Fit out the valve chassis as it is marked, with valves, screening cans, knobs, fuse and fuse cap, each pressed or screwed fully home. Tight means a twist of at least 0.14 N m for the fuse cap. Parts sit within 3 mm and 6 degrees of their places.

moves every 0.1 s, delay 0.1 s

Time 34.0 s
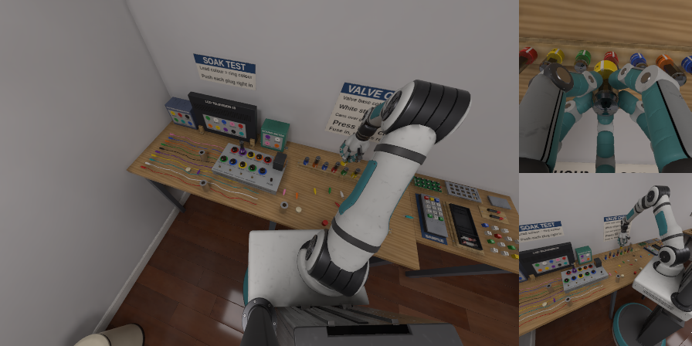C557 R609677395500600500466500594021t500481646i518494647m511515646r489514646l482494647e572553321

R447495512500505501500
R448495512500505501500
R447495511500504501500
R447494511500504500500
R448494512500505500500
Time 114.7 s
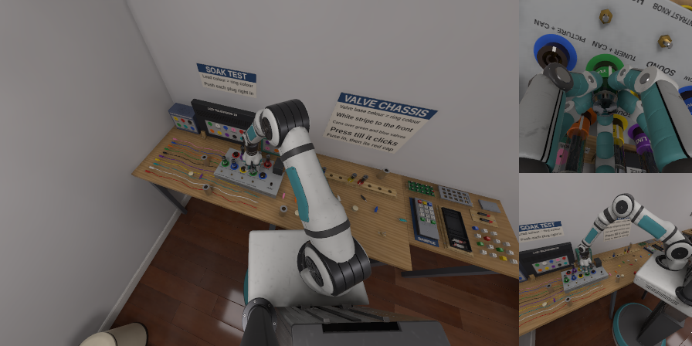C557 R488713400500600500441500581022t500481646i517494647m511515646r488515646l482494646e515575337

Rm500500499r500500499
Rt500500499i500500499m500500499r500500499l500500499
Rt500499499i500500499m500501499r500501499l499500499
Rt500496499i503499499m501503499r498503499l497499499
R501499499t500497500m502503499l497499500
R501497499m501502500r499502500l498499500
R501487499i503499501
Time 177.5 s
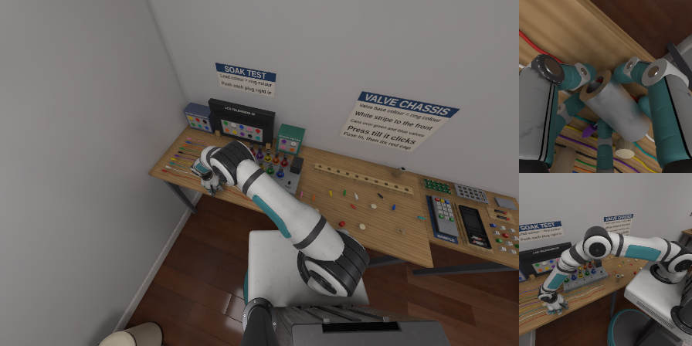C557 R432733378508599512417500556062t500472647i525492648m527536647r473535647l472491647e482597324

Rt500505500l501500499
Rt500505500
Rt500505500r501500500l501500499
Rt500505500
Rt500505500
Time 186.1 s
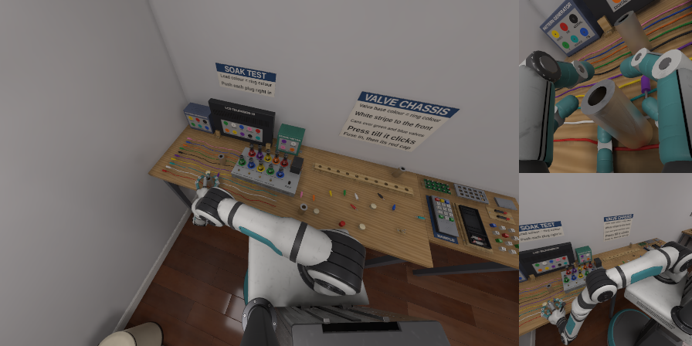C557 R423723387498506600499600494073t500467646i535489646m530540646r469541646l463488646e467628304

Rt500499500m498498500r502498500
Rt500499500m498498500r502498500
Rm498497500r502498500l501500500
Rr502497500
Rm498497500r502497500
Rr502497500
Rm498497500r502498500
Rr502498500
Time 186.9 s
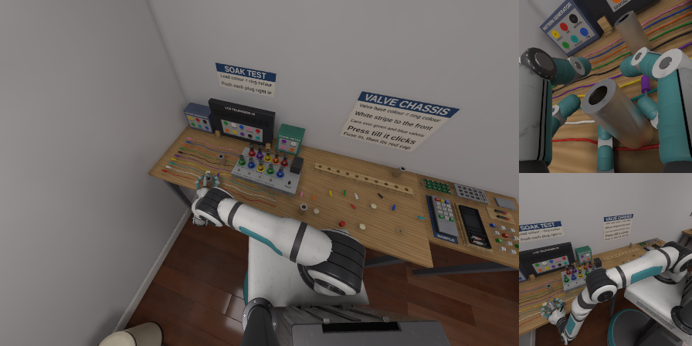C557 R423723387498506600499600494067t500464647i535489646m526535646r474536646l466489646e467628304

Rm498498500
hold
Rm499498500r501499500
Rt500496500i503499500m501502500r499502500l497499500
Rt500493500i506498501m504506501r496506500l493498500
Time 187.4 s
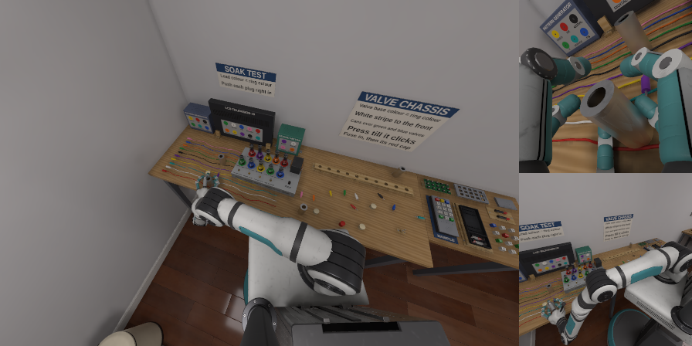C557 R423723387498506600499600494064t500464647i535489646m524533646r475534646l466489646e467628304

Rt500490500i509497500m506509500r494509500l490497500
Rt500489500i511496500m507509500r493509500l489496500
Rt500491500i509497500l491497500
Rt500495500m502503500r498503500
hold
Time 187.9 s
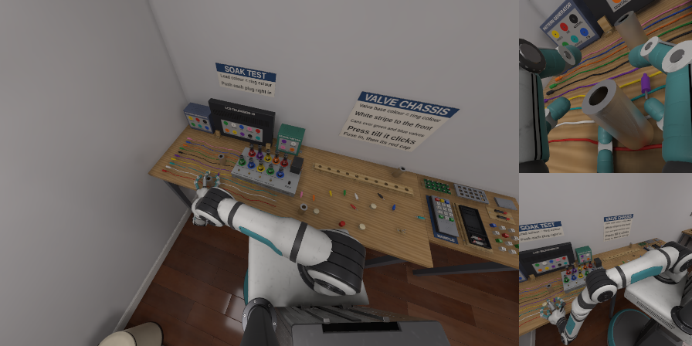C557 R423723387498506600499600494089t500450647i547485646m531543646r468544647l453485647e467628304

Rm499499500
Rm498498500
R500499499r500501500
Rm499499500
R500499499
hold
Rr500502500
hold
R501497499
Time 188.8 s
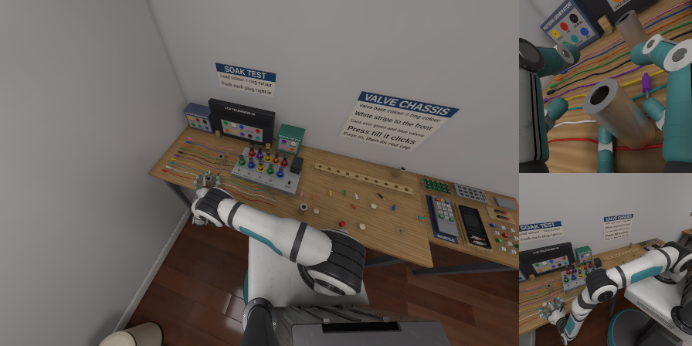C557 R423723387498506600499600494089t500449647i548484647m530542647r468544647l452484646e467628304

R501487499
R501475499r499500500
R501462499r500498500
R502455500r501498500
R506454502499503503500r502497500
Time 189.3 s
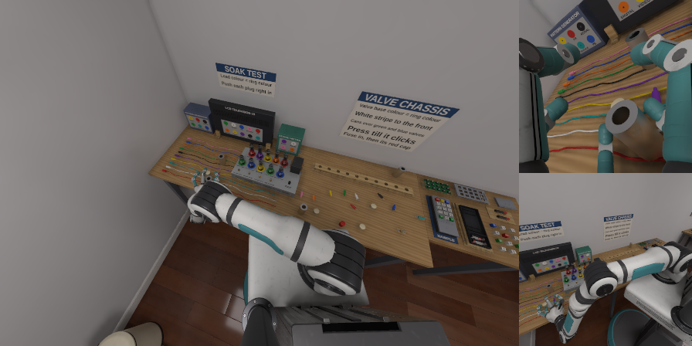C557 R423711386498506600499600494089t500449647i548484647m530542647r468545647l452484646e466619304

R511461504498507505500r502497500
R517473506497510508500
R522485507496513511500
R523491506495514512500
R522493505495514512500
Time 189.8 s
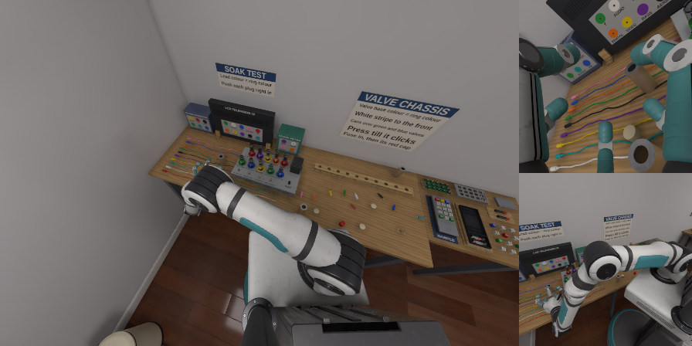C557 R431696390512512598484598490087t500449647i548484647m530542647r470542647l452484646e468601305

R521495504496514512500
R520497503496514512500
R518497501496513512500
R518497500496513513500
R517499499496514513500
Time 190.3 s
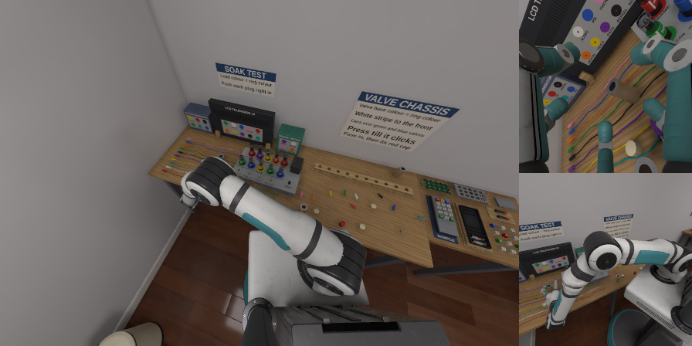C557 R442695391532526591460591488087t500449647i548484647m530542647r470542647l452484646e471594307

R516500498496514512500
R514501497497514512500
R512500497497514513500
R511501496497513513500
R510502495497513512500
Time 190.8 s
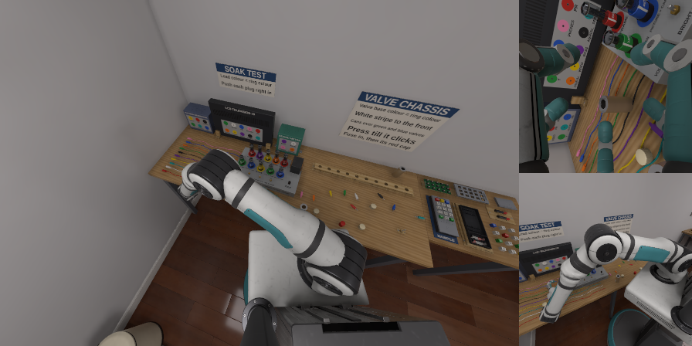C557 R449696390546541579438578496087t500449647i548484647m530542647r470542647l452484646e474590309

R508502495497514512500
R507502495497514513500
R506502494498514513500
R505503494498514512500
R502503494498513512500
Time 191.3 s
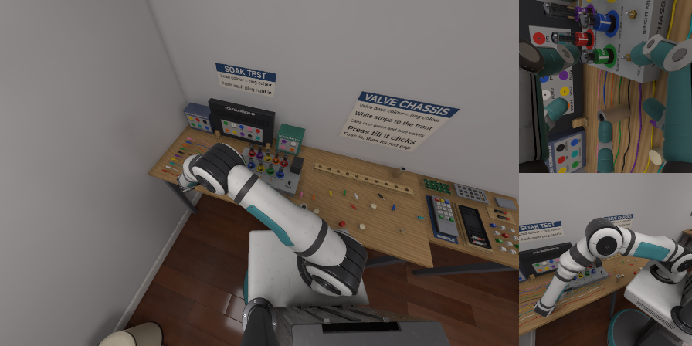C557 R453699387553556564422562510087t500449647i548484647m530542647r470542647l452484646e476587311

R501502493498513513500
R499502493498514513500
R498502494498514512500
R497503494498514512500
R496503494498514513500
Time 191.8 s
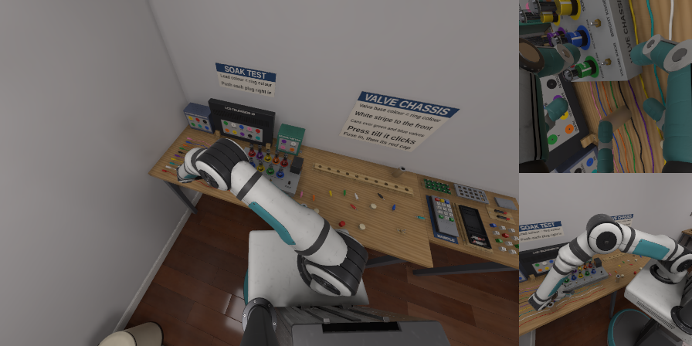C557 R452701384553570548415544529087t500449647i548484647m530542647r470542647l452484646e478585313

R494502494498514513500
R493501495498514512500
R492501495498514512500
R491501495498514512500
R489500496499514512500
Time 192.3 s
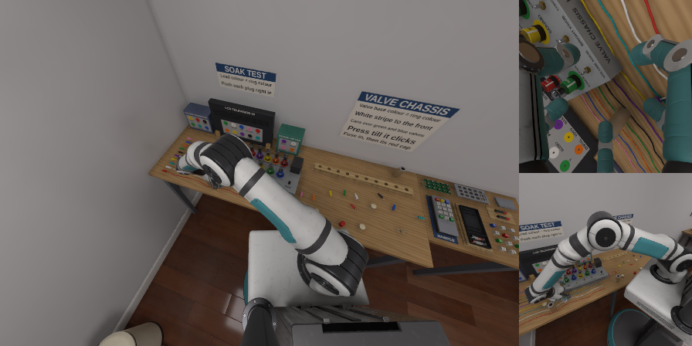C557 R448704381546583532418526551087t500449647i548484647m530542647r470542647l452484646e481583315

R488500496499514512500
R488500496498514512500
R487499497498514512500
R485499498498514512500
R485498499498515512500t500502500i498501500m499499500r501499500l501500500
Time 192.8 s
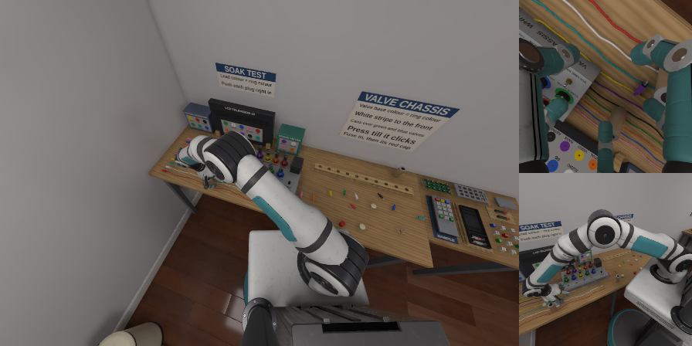C557 R440704379533593519430511570087t500449647i548484647m530542647r470542647l452484646e482583317

R484498500498515512500t500506500i495502500m497496500r503496500l505502500
R484498500498514512500t500509500i492503500m495493500r505493500l508503500
R483497501497514512500t500511500i490503500m494491500r507491500l511503500
R482496502497515511500t500511500i489504500m493490500r507490500l511504500
R482497503497515511500t500506500i495501500m494492500r506492500l506502500
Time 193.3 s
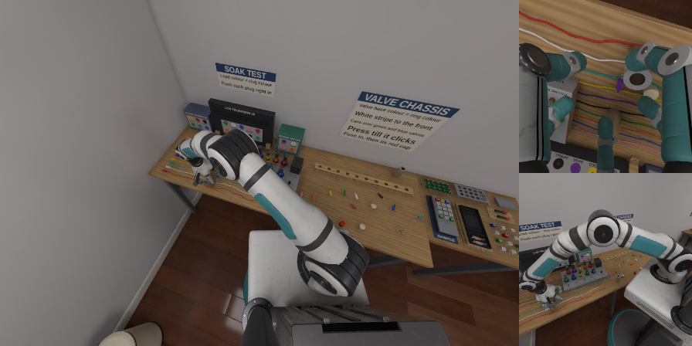C557 R430704379516598507451502587068t500460647i540487647m525534647r475534647l460487647e484583320

R483499503497514511500t500505500i495502500m497496500r503496500l505502500
R486501502498512510500t500502499i498501499r501498499
R489504501498510507500t500507497i490503497m495493497r505493497l509503497
R494503500498506504500t500501500i498500500m499499500r501499500l502500500
R499500499499502502500t500504499i495502499m496495498r504495499l506502498
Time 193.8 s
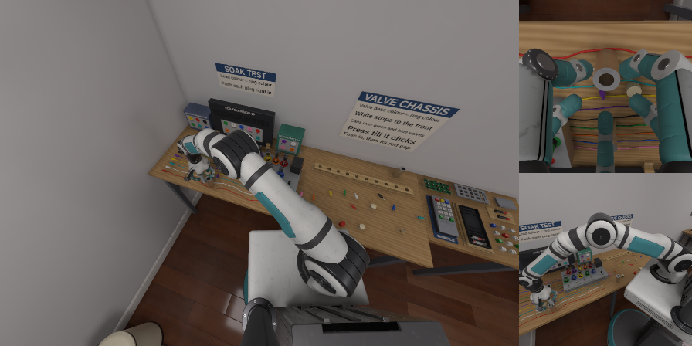C557 R421705380501600500471500596049t500468645i531490645m519526646r481526645l469490645e485586322

Rt500497501i503499501m501502501r499502501l498499501
Rt500498501
R501500500
R503507505
R506515509i500500501r499501501
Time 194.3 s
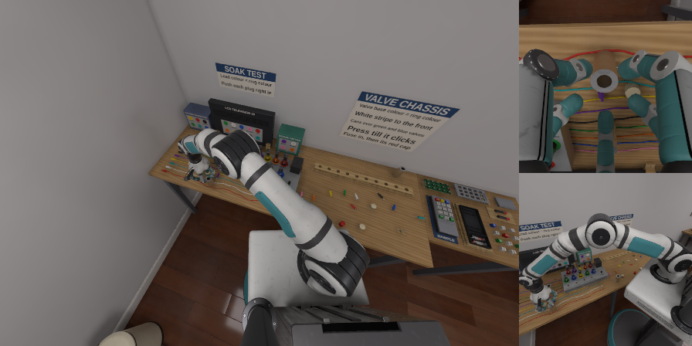C557 R421705381500600500472500596051t500466647i532490646m519527646r481527646l469490646e485587323

R506524509
R505528506
R503525503
R501518500
R501509499
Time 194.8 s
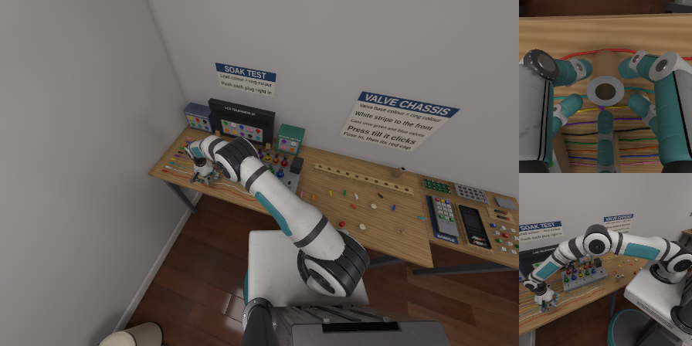C557 R423718385500600500472500596052t500466647i532490647m519527646r480528647l468490646e484597326

hold
hold
Rt500502500i498501500m500499501r501498500l500500501
Rt500505500i495502500m498497501r503495500l503501501
Rt500505500i495502500m497496500l504501500
Rt500505500i495502500m497495500r503495500l505502500
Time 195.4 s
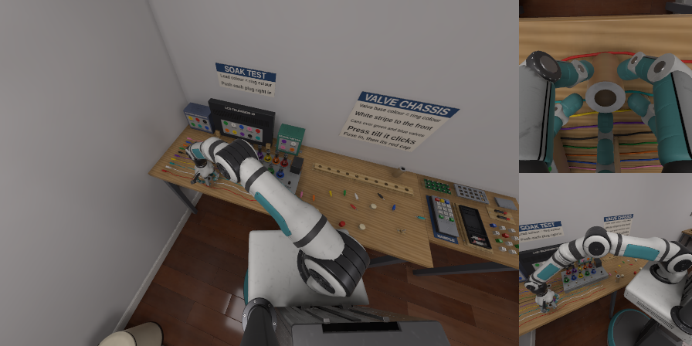C557 R423720385500600500472500596047t500469647i530491647m519526647r481525647l469490647e484599327

Rt500505500i495502500m496495500r504495500l505502500
Rt500505500i495501500m497496500l505502500
Rt500505500i494501500m496495500r504495500l505502500
Rt500500499i499500499m499499499r501499499l506502499
Rt500505497i492502496m495493496r505493496l507502497
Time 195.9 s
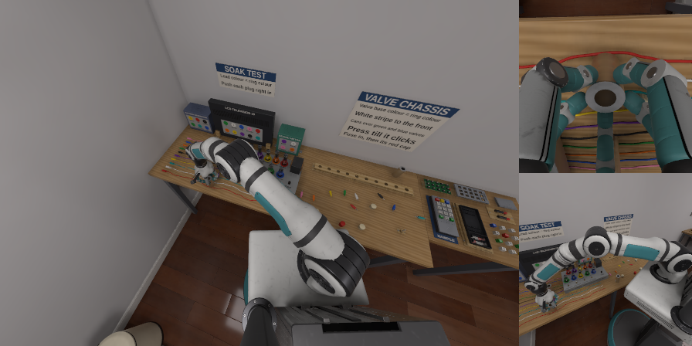C557 R423720385500600500472500596036t500474648i525492648m515521648r484521648l475492647e484599327

Rt500513493i482506490m489484490r512484490l517505491
Rt500520490i473509484m483477484r517477484l525508484
Rt500521489i472510482m482476482r518476482l527509483
Ri472509483m482477483
hold
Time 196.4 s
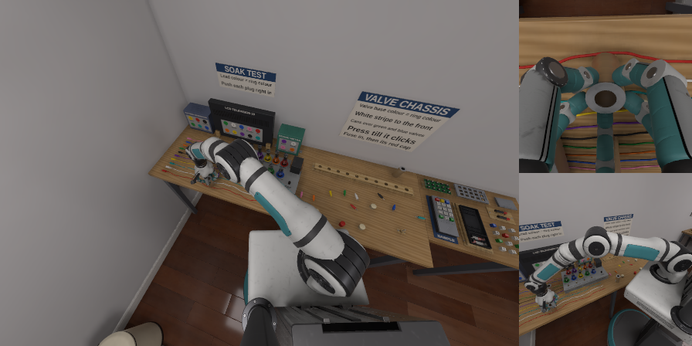C557 R423720385500600500472500596033t500476646i523493646m515520646r485520647l477492646e484599327

hold
Ri473509483
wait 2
R501487499
R503473499
R511461502
R521457506500499500500
R532459512500498500500
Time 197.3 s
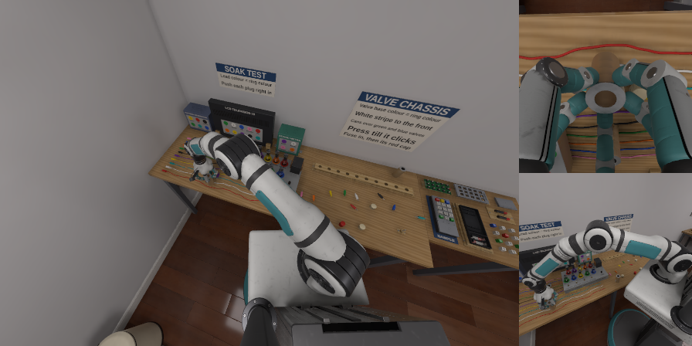C557 R425711385500600500472500596033t500476646i523493646m515520646r485520647l477492646e486591326

R540466515500498500500
R546474517500498500500
R548478517500498499500
R549480517500498499500
R549481517500498500500
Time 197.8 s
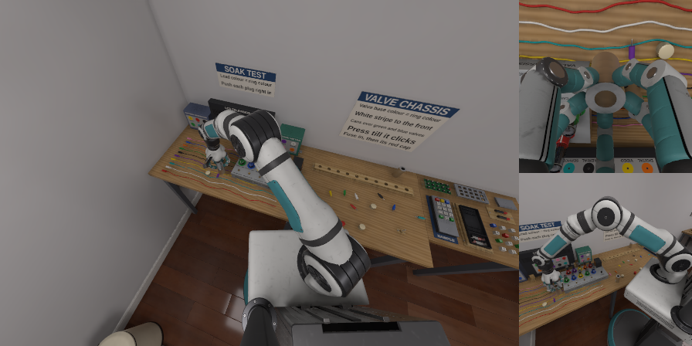C557 R445694394500600500468499595033t500476646i523493646m515520646r485520647l477492646e498574327

R549482517500497500500
R547482517t500519490r519477483l526509484
R543484516500498499500
R539486514500498499500
R533488511
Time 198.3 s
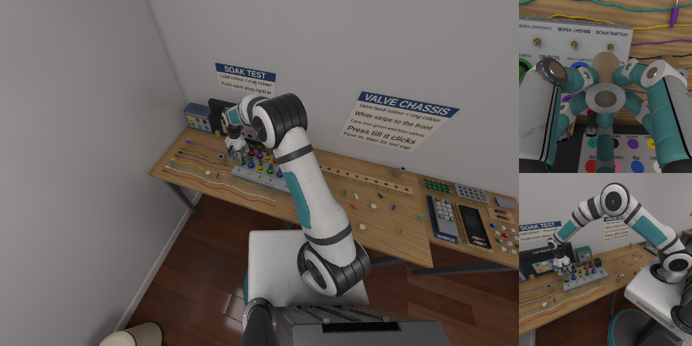C557 R470685404500600500464499593033t500476646i523493646m515520646r485520647l477493646e511565329

R527489509500499500500
R520491506500499500500
R515494504
R508497502
R503498500
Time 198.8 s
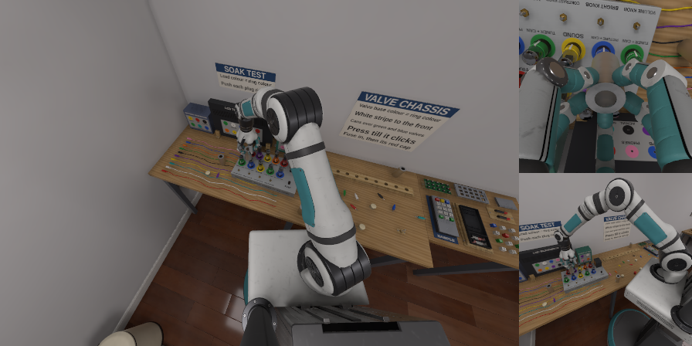C557 R482681409500600500462500593033t500476646i523493646m515520646r485520647l477493646e518562330

hold
hold
hold
R503506506500499500500
R505515512
R505528511500499500500
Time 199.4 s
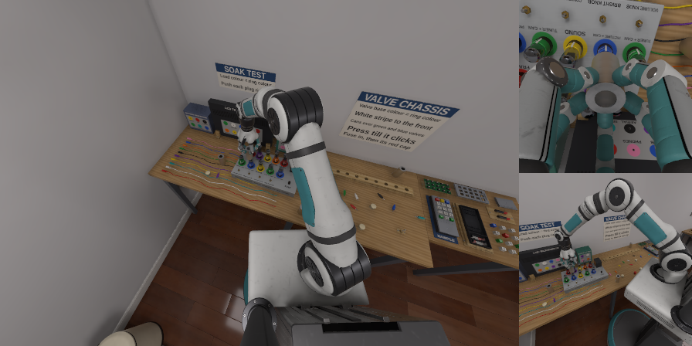C557 R483681410500600500462500592033t500476646i523493646m515520646r485520647l477493646e518564331

R503537506
R502541502
R501538500
R501530499
R501521499
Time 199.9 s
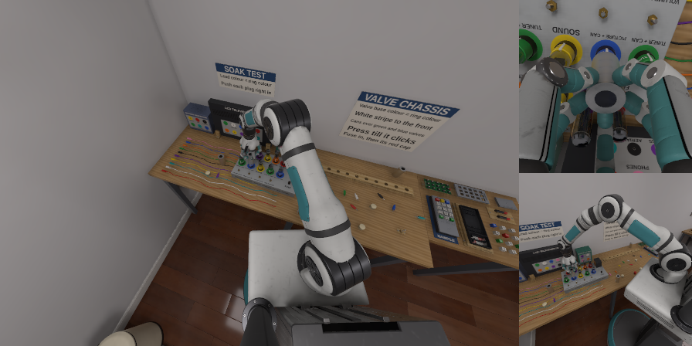C557 R484700414500600500461500592033t500476646i523493646m515520646r485520647l477493646e516576338

R501510499
hold
hold
R501504499i473510484r520478482
R501509499
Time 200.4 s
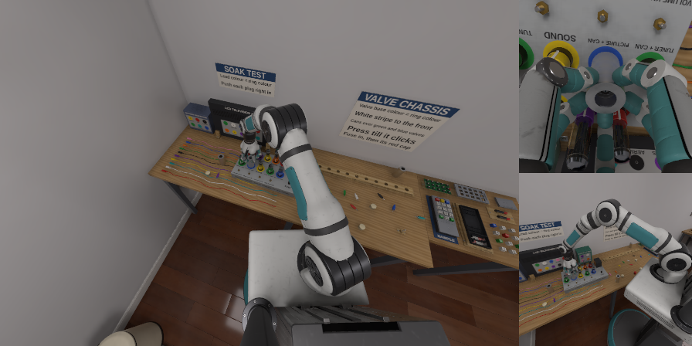C557 R484706414500600500461500592033t500476646i523493646m515520646r485520647l477493646e515579340

R501511499
R501513498
R501515498i472509483r517476483l526508484
R502517497
hold
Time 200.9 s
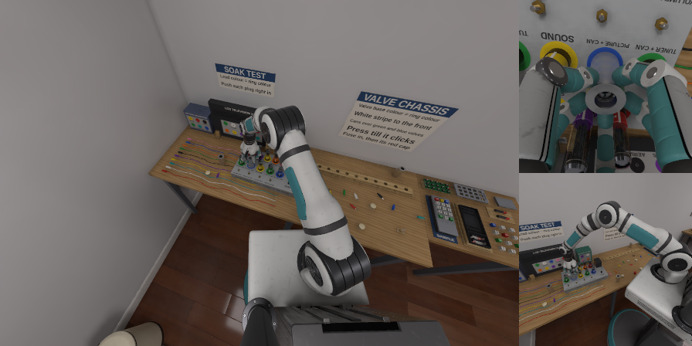C557 R484709415500600501461499592033t500476646i523492646m515519646r485519646l477492645e514582342

hold
R501511498
R501507498
R501506498
hold
hold
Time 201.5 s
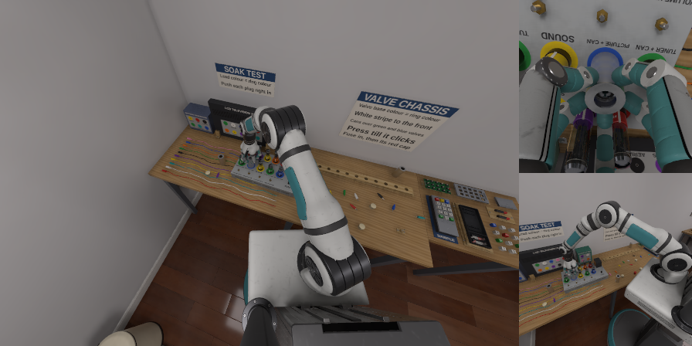C557 R484708415500600501461500592033t500476646i523492646m515519646r485519646l477492646e515581342

R501501498
R501497498
R501497498
hold
R501497498
hold
